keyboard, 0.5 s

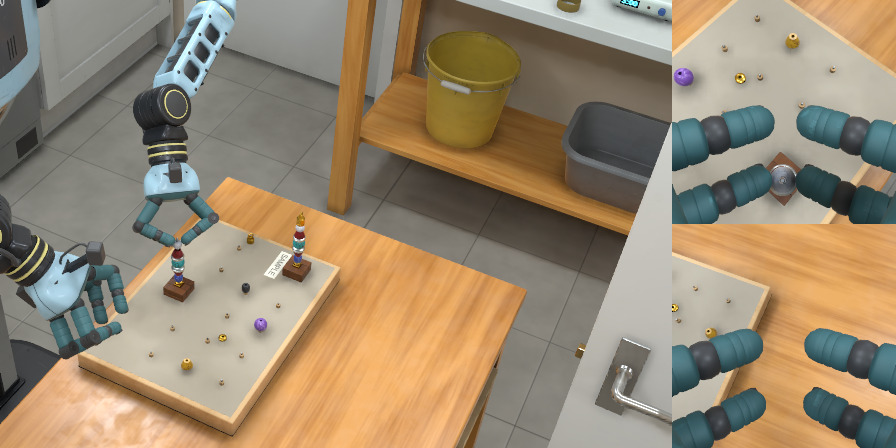R -200 970 850, 67 74 -4, -6 0 -100, 19, tips 19 -17 109, 19 17 109, -19 18 109, -19 -18 109. L -152 1060 1096, 18 71 -69, -97 0 -26, 10, tips 19 13 108, 19 -12 108, -19 -14 108, -19 14 108. Base. Camera 2086, 6 67 74, 100 -8 0

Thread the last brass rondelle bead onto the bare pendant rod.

R> d65 f40 w81 q7 j14 x7 thumb 0 2 -1 index 0 -4 -2 middle 0 -4 -1 ring 0 4 -2 L> d55 r53 w69 q10 z13 thumb 0 3 0 index 0 -2 1 middle 0 -2 1 ring 0 2 1
